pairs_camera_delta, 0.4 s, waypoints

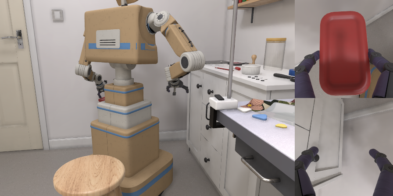R 203 -46 1527, 25 39 89, -95 -5 29, 107, tips 0 -62 146, 0 62 147. L -346 4 1956, 22 69 68, 92 8 -38, 91, tips 0 54 146, 0 -53 147. Camera 979, -2 -97 -24

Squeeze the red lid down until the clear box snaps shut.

R: position x=-1 y=-38 z=-10 rotation rx=-0.3 ry=-0.1 rz=+0.2 grip=+1 thumb thumb_x=+0 thumb_y=+0 thumb_z=+0 index index_x=+0 index_y=+0 index_z=+0 | L: position x=-2 y=-39 z=-11 rotation rx=-0.4 ry=-0.1 rz=+0.1 grip=-15 thumb thumb_x=+0 thumb_y=-26 thumb_z=-2 index index_x=+0 index_y=+39 index_z=-5
